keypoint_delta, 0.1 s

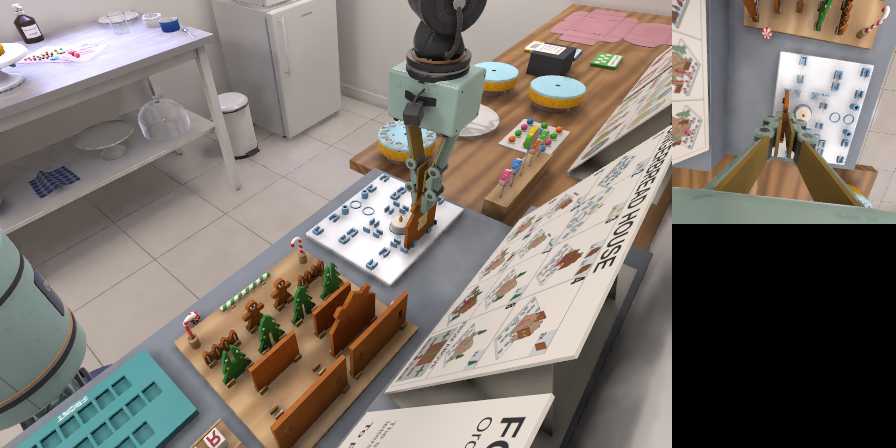R 134 480 587, 0 100 0, -75 0 66, 6. Base. Camera 1494, -4 67 74, 100 6 0

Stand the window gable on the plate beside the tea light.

R500501500509500492491500508 B500500500
